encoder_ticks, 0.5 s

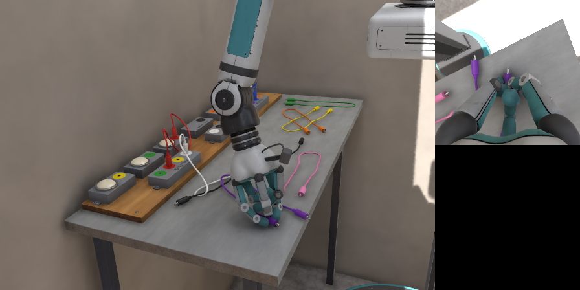R joints -45 62 102 47 33 -8, 303 392 15, -38 19 -91, 92 21 -34, 23, tips 0 21 114, -5 5 130, 10 11 145, 15 -16 87, -14 -7 146. Torso joints 884. Base. Camera 78 1074 473, 41 -83 -38, -91 -42 -5
1531,2755,3204,2579,2428,1960,23,0,21,114,-5,5,130,10,11,145,15,-16,87,-14,-7,146,884,0,0,2048

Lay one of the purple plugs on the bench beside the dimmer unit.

1530,2762,3200,2582,2426,1959,29,0,25,111,-15,5,118,8,21,150,12,-17,93,-23,3,148,884,0,0,2048
